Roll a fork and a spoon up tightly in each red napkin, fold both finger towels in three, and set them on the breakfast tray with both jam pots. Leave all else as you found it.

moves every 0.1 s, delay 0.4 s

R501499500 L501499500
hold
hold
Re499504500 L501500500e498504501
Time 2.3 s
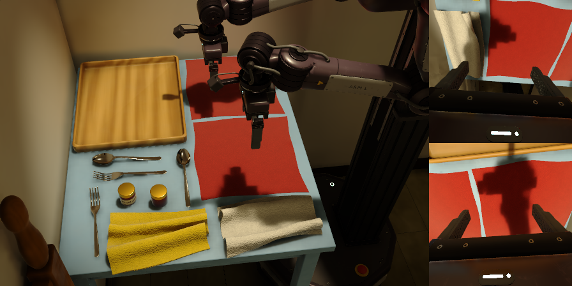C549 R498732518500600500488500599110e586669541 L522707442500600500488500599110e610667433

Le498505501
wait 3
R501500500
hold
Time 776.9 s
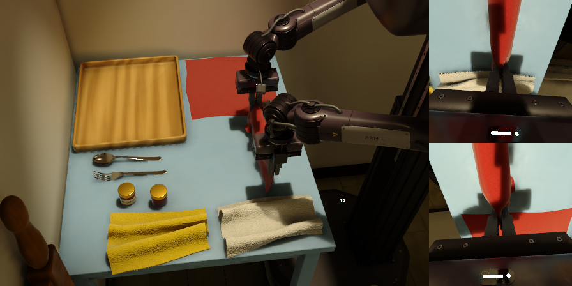C549 R529745496500600500401500489005e608665533 L538745438500600500599500512004e616667398

hold
hold
hold
hold
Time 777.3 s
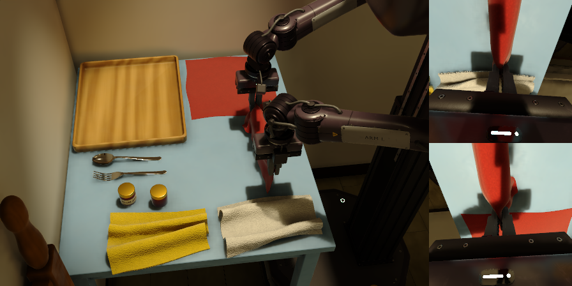C549 R529745496500600500401500489005e608665533 L538745438500600500599500512004e616667398

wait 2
R498497499 L497497499
R494494499 L493494499
R490491499 L489491499
R487489498 L486489498
R487488498 L485489498
R487489498 L485489498
R490491499 L488490498
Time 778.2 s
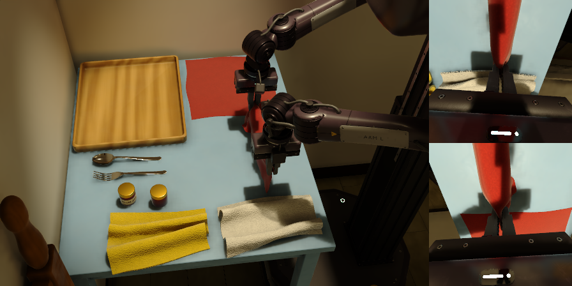C549 R528744495500600500401500489005e607666532 L537744438500600500599500512004e615667399

R493493499 L492493499
R497496499 L496496500
R500498500
R501499500
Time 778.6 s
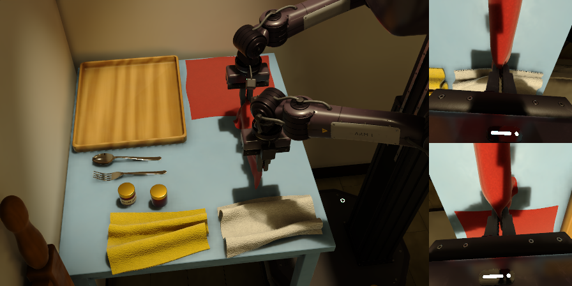C549 R522740495500600500401500488005e604667529 L530739437500600500599500512004e611668402

hold
hold
B503495500
B509484500
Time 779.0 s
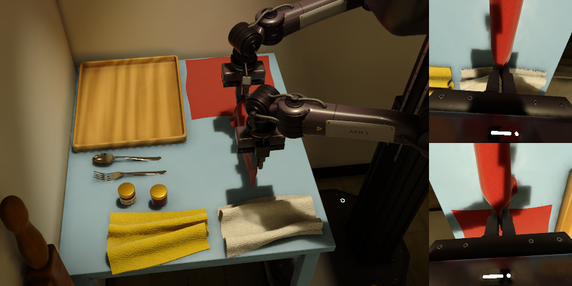C549 R520738494500600500401500489005e602668528 L527738437500600500599500512004e610669404

B516471500
B521464500
B521464500
B515473500
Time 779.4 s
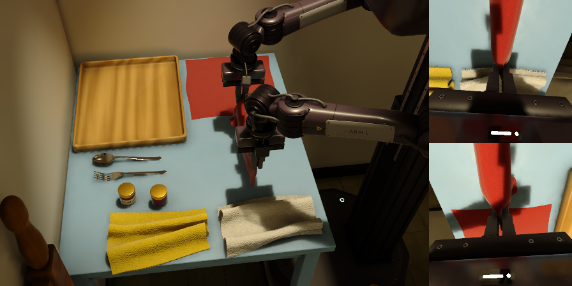C549 R519738495499600500401500489005e602668528 L527738438500600501599500512004e609669404

B507488500
B508497500
B518498500
B531495499
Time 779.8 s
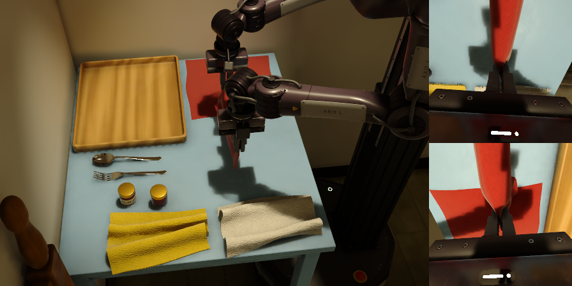C549 R507738511500600499401500489005e592668541 L515738453501600500599500512004e599669417

B540492499
B543490499
B539491499
B530493499
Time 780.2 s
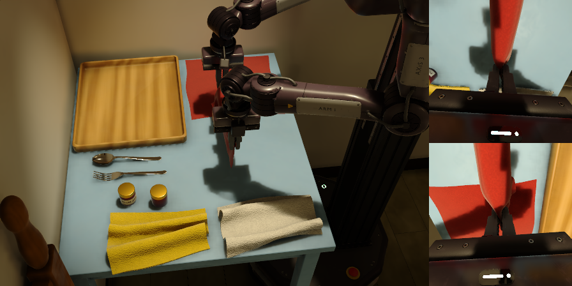C549 R505737510499600500401499488005e587667545 L512737452499600501599501512004e595669420

B516496500
hold
hold
hold
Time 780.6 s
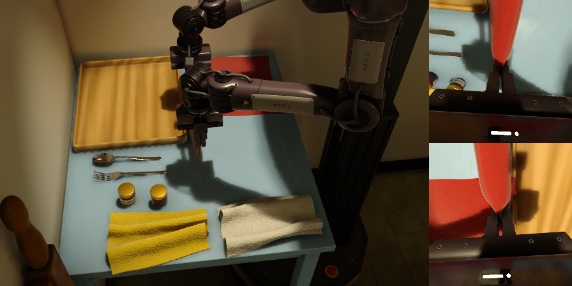C549 R482739514501600499401501489005e569668546 L490738456501600500599499511004e575669422

hold
hold
hold
hold
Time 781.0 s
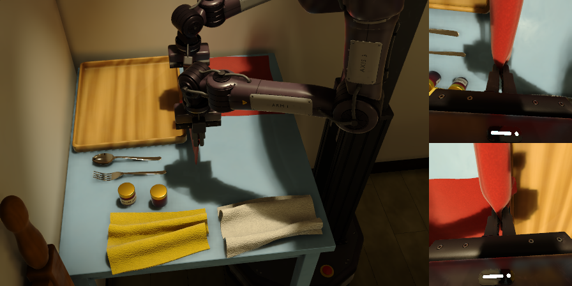C549 R483737513499600500401499489005e566667547 L491737456500600500599500511004e572669422

hold
hold
hold
hold
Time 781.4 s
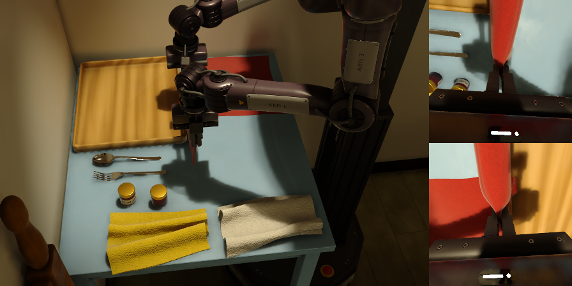C549 R481738514500600500401500489005e565668546 L489738456500600500599500511004e571669423

R500499506 L500500506
R502499512501500500500 L502499512501500500500
R504499518 L503499518502500501500
R504499523502500500500 L504499523503500501500
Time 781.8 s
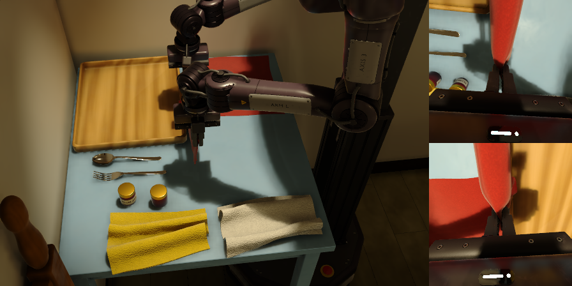C549 R482738513500600500401500489005e565668547 L490738456500600500599500511004e572669422

R503499525502500500500 L503499525504500501500
R502499525503499500500 L501500525504500501500
R500500524503499500500 L500500525504500500500
R499500525503500501500 L500499524504500500500
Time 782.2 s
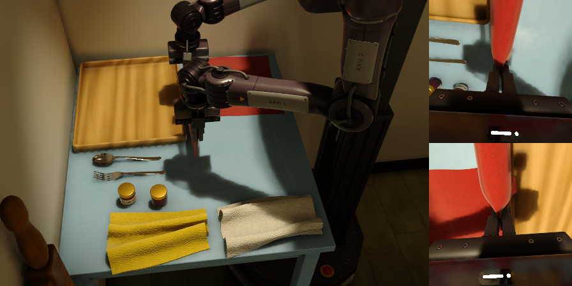C549 R483738520500600501401500489005e567667547 L490738462500600502599500512004e571669423

R499500525503500501500 L499500524504500501500
R499501524503500500500 L499502524504500501500
R499505523503500500500 L499505523504500501500
R499508521503500500500 L499507521504500501500
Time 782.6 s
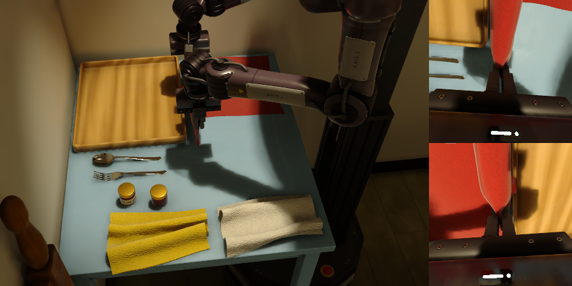C549 R483738531500600505401500488005e569666549 L490738473499600508599500512004e570669427

R499507517503500501500 L498507517504500501500
R499505512503500501500 L499506512503500500500
R501503506 L501503506502500500500
L501500501
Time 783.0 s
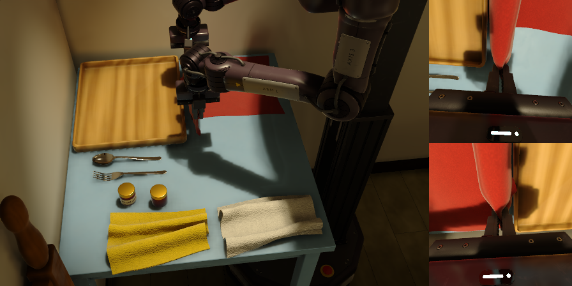C549 R482740541499600509401500488005e569666552 L489740484498599514599500512004e567669430

hold
hold
hold
hold
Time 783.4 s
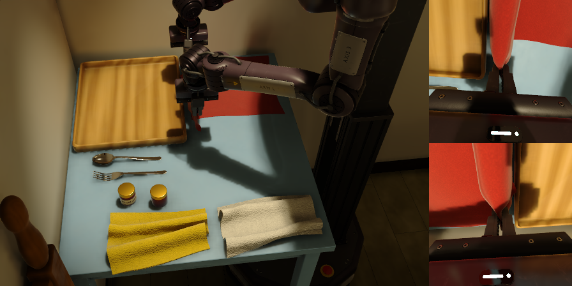C549 R481742546499599512401500488005e568665556 L489742489498598517599500512004e565669433

hold
hold
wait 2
R500500499 L501500499
R499504499 L499504499
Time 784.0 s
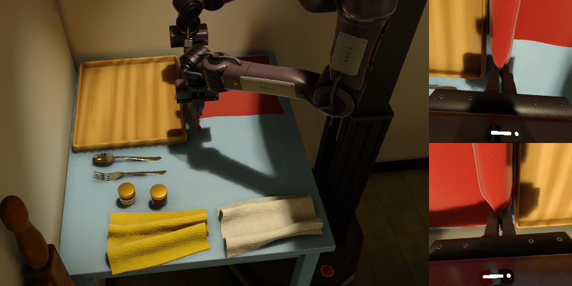C549 R481742546499599512401500488005e568665556 L489742488498598517599500512004e565669433

R496508499 L496509499500500501500
R493511499500500501500 L493512499
R490511498499499502500 L490512498500499502500
R487508498499499502500 L488509497
R486504497500500502500 L487506497500500502500
R485502497500500503500 L485503497500500503500
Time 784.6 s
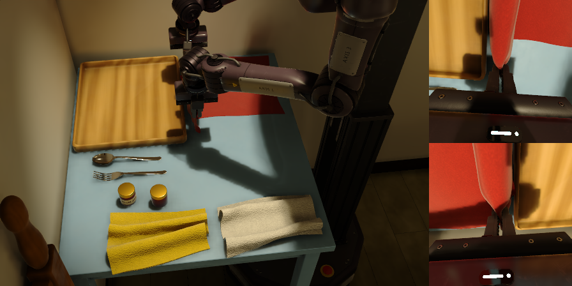C549 R480744546499599512401500488005e566666556 L488744488498598517599501512004e564669433

R485502497500500503500 L484501497500500503500
R484500497500500503500 L484500497500500502500
R485500498500499502500 L484500497500499502500
R485500498500499502500 L484500497500499503500
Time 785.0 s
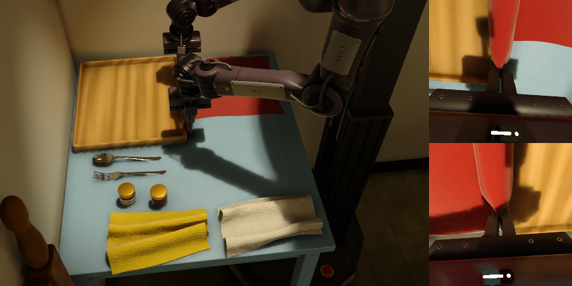C549 R475748545496599512401497488005e561667556 L482749488495598517599503512004e559669433

R486500498500500502500 L485500497
R489500498500500502500 L489500498500500501500
R492499498 L492499499500500501500
R497499499 L497499499
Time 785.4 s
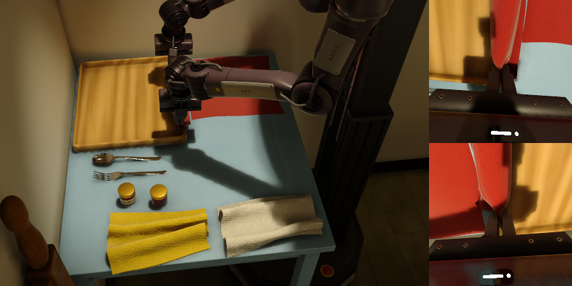C549 R467749544492599511401494488005e556667557 L475749487492598517599506513004e554668434

L499499499500500501500
R501498499
hold
hold
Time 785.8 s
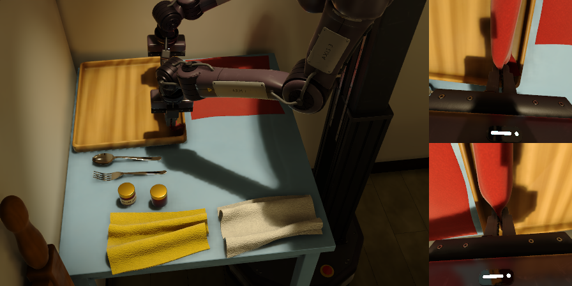C549 R462749543490599511401492487005e551667556 L469750486490598516599508513004e550668435

hold
hold
R501498499
hold
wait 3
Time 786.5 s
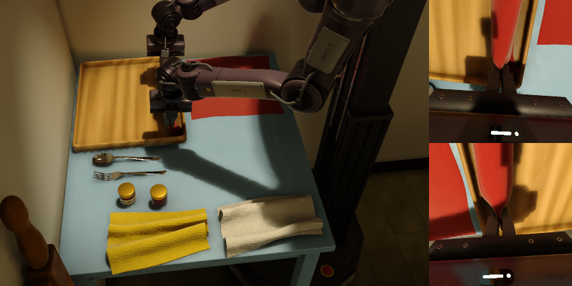C549 R462749543490599511401492487005e551667556 L469750486489598516599509513004e549668434

R501499499 Le496500497
Le493499494
R500500499 L500500498
R497501499 L498501499
R494503499 L494503499500500501500
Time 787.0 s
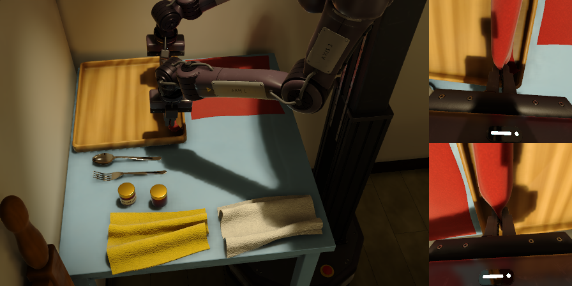C549 R462749543490599511401492487005e551667556 L469750486489598516599509513004e549668434

R492505498 L491504498
R490506498 L490505498500500501500
R489507498 L489506498500499501500
R489507498499500500500 L489507498499499502500
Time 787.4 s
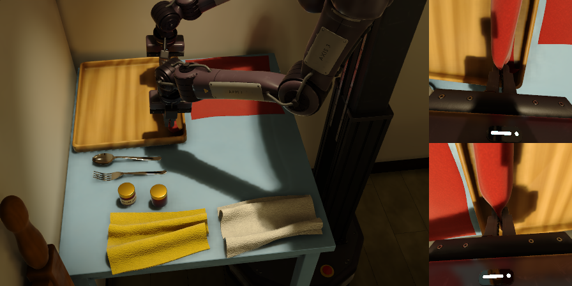C549 R461750543490599511401492487005e550667556 L468750486489598516599509513004e547667433

R490507498 L489507497
R491507498499500500500 L490507498499500501500
R494507498499500500500 L493506498499500501500
R496505498 L497505498
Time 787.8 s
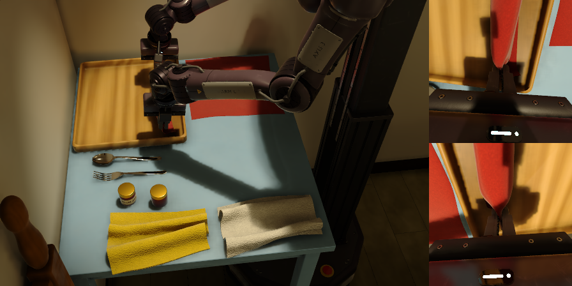C549 R456753543490599511401492487005e545667555 L463753485488598516599510513004e543666434

R499504499 L499504498
L500502499
R501502500
R501501500
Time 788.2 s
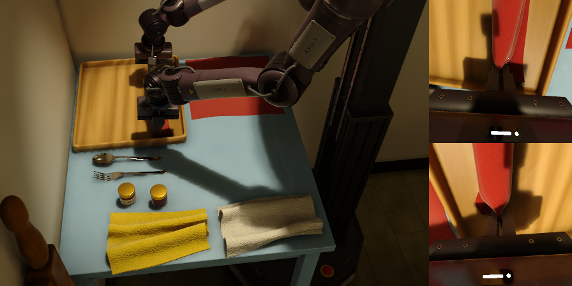C549 R452756542491599510401492487005e539667553 L459756485486598514598512513004e537664436

hold
hold
hold
hold
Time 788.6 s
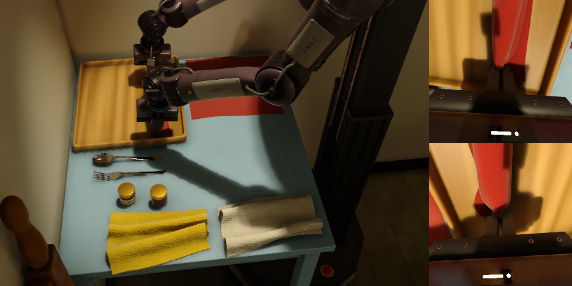C549 R451757542490599509401492487005e538667553 L458757485486598514598512514004e536664436

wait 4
R501500500
R501499500
R501498500e500501497 L501498499
R501498500 L501497499
R501497500 L501497499
hold
hold
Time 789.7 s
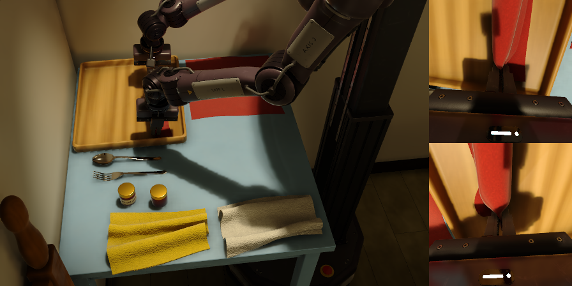C549 R451757542490599509401492487005e538667553 L458757485486598514598512513004e536664436

hold
hold
hold
hold
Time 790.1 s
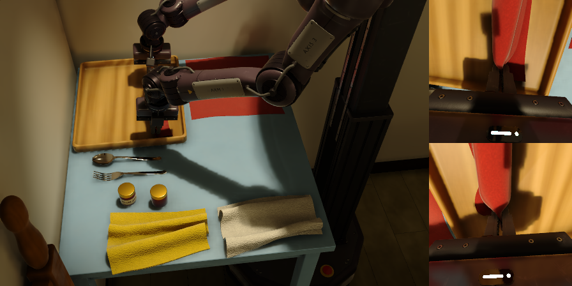C549 R451756542490599509401492487005e539667552 L458756485486598514598512513004e537664436

hold
R501499499500500500527 L501499498500500500528
hold
hold
hold
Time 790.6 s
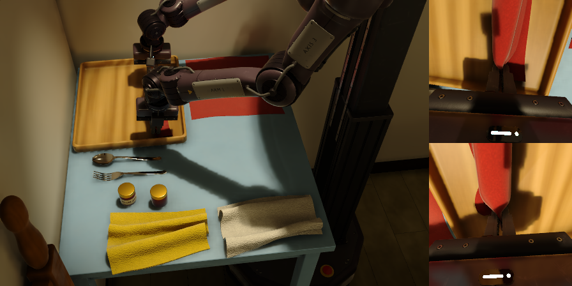C549 R451756542490599509401492487005e539667552 L458757485486598514598512513004e537664436

hold
hold
hold
hold
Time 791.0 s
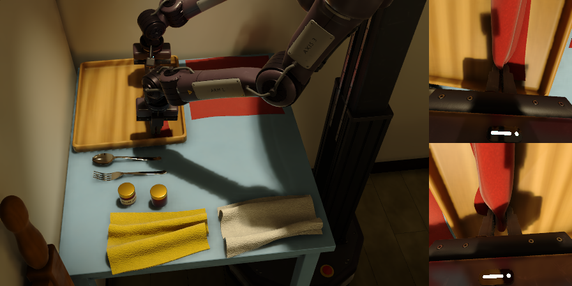C549 R451756542491599509401492488018e539667552 L458756484486598514598512513004e537664436

hold
hold
hold
hold
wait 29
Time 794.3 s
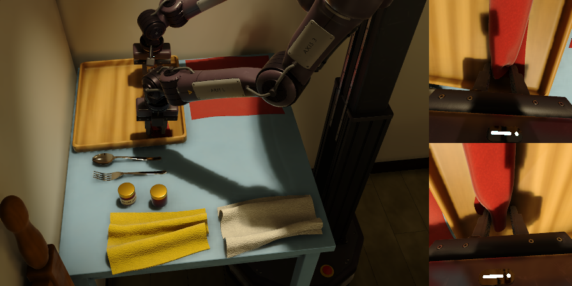C549 R451756542491599509401492487032e539667552 L458756484486598514598512513032e537664436

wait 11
R501498500 L501498499
R502492500 L501492499
R502485499 L502484497
R503477499 L504477495
R504471499 L506471494
R507469498 L509469492499500499500
R510469497 L511469490498500498500
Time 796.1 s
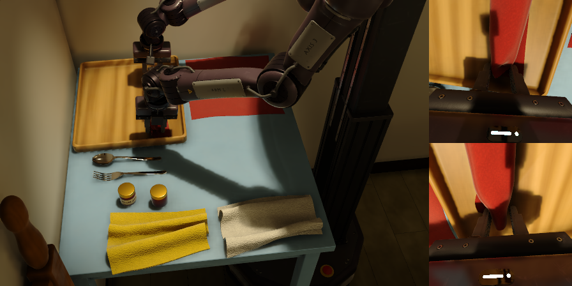C549 R451755542491599509401492487032e539667552 L458755484486598514598512513032e537664435

R513470496500500498500 L513471489497500498500
R515473495 L515474488497501497500
R514478494501500498500 L514479489497501497500
R512484495 L512484492497500497500
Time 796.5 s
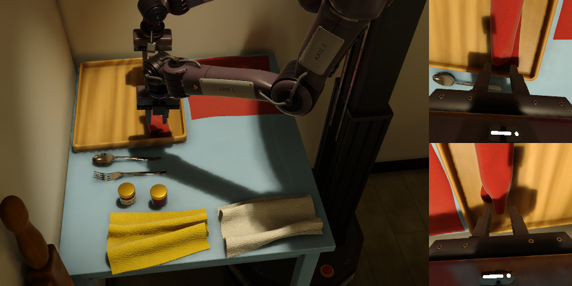C549 R453744542490599509401491487032e545668552 L460744482487598513598512513032e544667432

R507492497 L507492495
R503498499500500499500
R501499500 L501499499
hold
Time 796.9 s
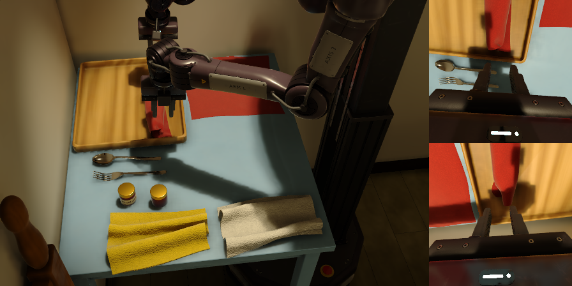C549 R459731540493599510401494487032e551669550 L466731477490599509599508512032e550668431

L503499500500500500508
L510500505500500499500
L519501510499500498523
L528502516499500498500
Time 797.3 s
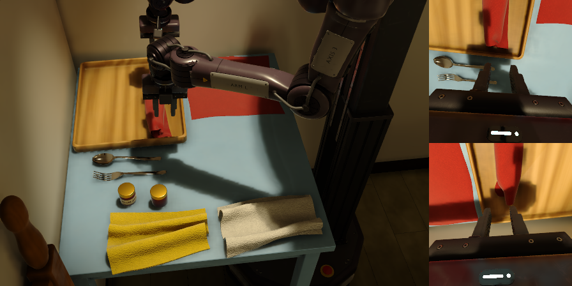C549 R460730540494599510401495487032e552669549 L467730476492599508599507512032e551668431

L535504520499500497533
L539505522499501497500
L539507522498501497516
L537509522498500498500
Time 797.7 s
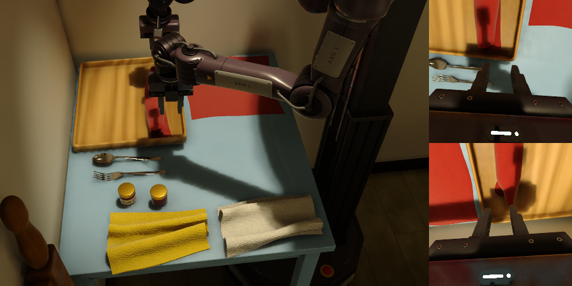C549 R460730540494599510401495487032e552669549 L473730479494600507599505512044e553669431

L537511522498500498512
L538514524
L539518525499500499509
L538522525498500500500
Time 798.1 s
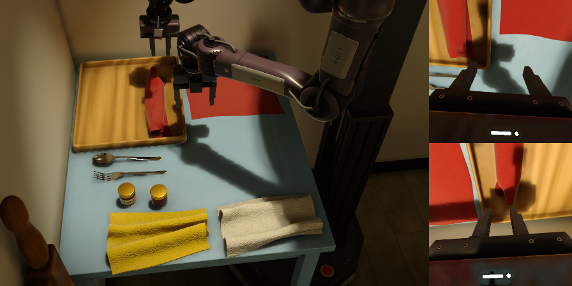C549 R460730540494599510401495487032e552669549 L489733489498600504599502512081e559669430

L535524524498500500504
L527524519
L519523512
L512520506
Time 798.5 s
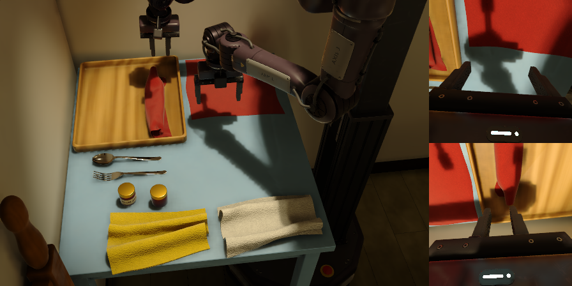C549 R460730540494599510401495487032e552669549 L504739499500600502599500512102e560669429

L508518503
L505517501
L503515501
L502511501
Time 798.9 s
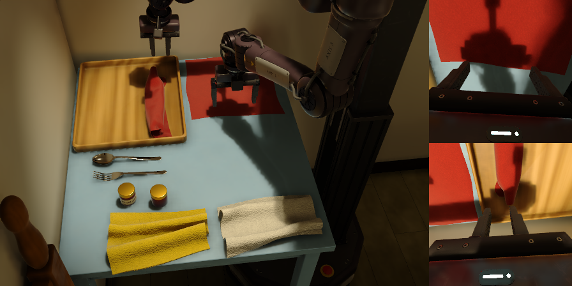C549 R460730540494599510401495487032e552669549 L515750507500600500599500512106e558669432

L501508500
L501504499
hold
hold
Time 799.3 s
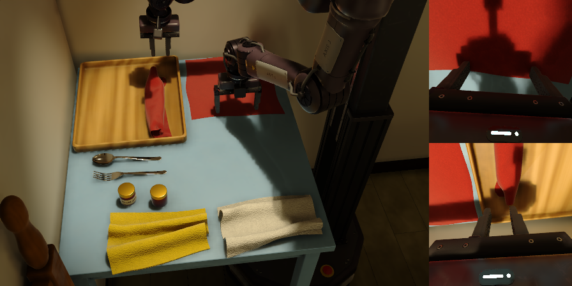C549 R460730540494599510401495487032e552669549 L518759509500600500599500512106e557669434

L502501494
L504501490
L506501485
L506501481
L507501479
